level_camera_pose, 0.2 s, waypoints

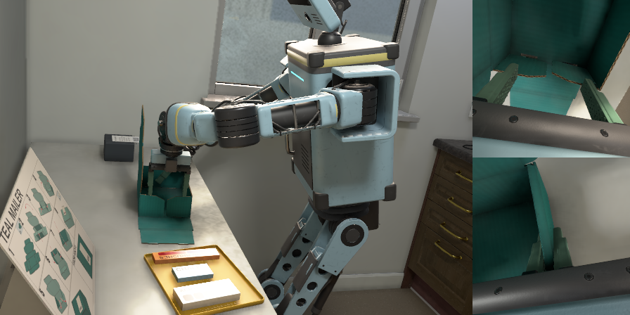R -183 601 1508, -55 83 -12, -21 0 98, 8. L -130 549 1289, 0 100 0, 98 0 19, 90. Base. Camera 636, 4 31 95, 99 -13 0
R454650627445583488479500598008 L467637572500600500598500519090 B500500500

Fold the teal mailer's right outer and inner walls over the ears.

R454652628445583488480501598000 L468635570499600501596500529075
